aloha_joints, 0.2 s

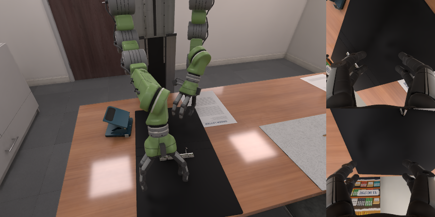R joints 1 18 49 33 152 89 69, 711 -219 59, 41 -4 -91, 11 99 0, 106, tips 19 -63 147, 18 59 147, -18 63 146, -18 -64 146. L joints -26 -10 24 109 55 -122 17, 438 -36 63, 26 -37 -89, -51 73 -45, 74, tips 18 49 147, 18 -41 146, -18 -41 147, -18 46 147. Torso joints 619. Camera 1008 -322 571, -75 26 -60, 33 94 -1
[-0.450, -0.179, 0.420, 1.897, 0.957, -2.126, 0.304, 0.59, 0.018, 0.049, 0.147, 0.018, -0.041, 0.146, -0.018, -0.041, 0.147, -0.018, 0.046, 0.147, 0.021, 0.306, 0.849, 0.570, 2.651, 1.549, 1.204, 0.84, 0.019, -0.063, 0.147, 0.018, 0.059, 0.147, -0.018, 0.063, 0.146, -0.018, -0.064, 0.146, 0.619]

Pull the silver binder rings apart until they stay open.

[-0.430, -0.219, 0.540, 1.926, 1.082, -2.302, 0.420, 0.50, 0.018, 0.048, 0.147, 0.018, -0.048, 0.146, -0.018, -0.048, 0.147, -0.018, 0.048, 0.147, 0.022, 0.242, 0.979, 0.613, 2.591, 1.696, 1.138, 0.87, 0.019, -0.063, 0.147, 0.018, 0.062, 0.147, -0.018, 0.063, 0.146, -0.018, -0.064, 0.146, 0.620]
